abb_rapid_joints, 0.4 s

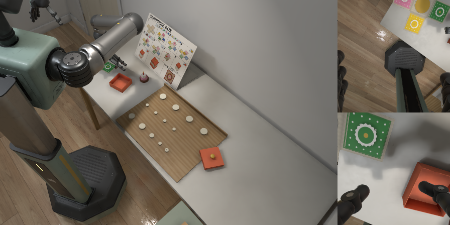R joints 90 19 -113 95 -68 -3 -112, 503 -84 91, 1 -1 -100, 13 -99 2, 67, tips 0 -43 141, 23 98 133, 0 41 143, -23 102 129. L joints 131 39 -108 118 -84 32 -104, 449 184 396, 0 0 -100, 0 -100 0, 126, tips 0 76 145, 23 -74 147, 0 -74 147, -23 -74 147. Torso joints 810. Base. Camera -494 -779 1252, 55 17 -82, 31 -95 1
T_ROB_R: MoveAbsJ [89.9,19.4,-112.6,94.9,-68.0,-2.9,-112.1], vmax, fine, tool0;
T_ROB_R: g_MoveTo 66.6;
T_ROB_R: Set_thumb [0.0,-42.8,141.3];
T_ROB_R: Set_index [23.0,97.8,133.3];
T_ROB_R: Set_middle [0.0,41.5,143.2];
T_ROB_R: Set_ring [-23.0,102.5,129.1];
T_ROB_L: MoveAbsJ [130.9,39.3,-107.6,118.1,-83.7,31.7,-104.4], vmax, fine, tool0;
T_ROB_L: g_MoveTo 126.1;
T_ROB_L: Set_thumb [0.0,75.7,144.9];
T_ROB_L: Set_index [23.0,-74.1,146.5];
T_ROB_L: Set_middle [0.0,-74.1,146.5];
T_ROB_L: Set_ring [-23.0,-74.1,146.5];
Set_torso [810.2];
Set_base [0.0,0.0,0.0];

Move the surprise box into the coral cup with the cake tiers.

T_ROB_R: MoveAbsJ [90.8,35.2,-113.3,96.8,-67.8,-2.3,-111.2], vmax, fine, tool0;
T_ROB_R: g_MoveTo 67.2;
T_ROB_R: Set_thumb [0.0,-43.2,141.4];
T_ROB_R: Set_index [23.0,102.7,128.6];
T_ROB_R: Set_middle [0.0,41.7,143.8];
T_ROB_R: Set_ring [-23.0,102.3,129.4];
T_ROB_L: MoveAbsJ [130.9,39.3,-107.7,118.0,-83.8,31.6,-104.4], vmax, fine, tool0;
Set_base [0.0,0.1,0.0];
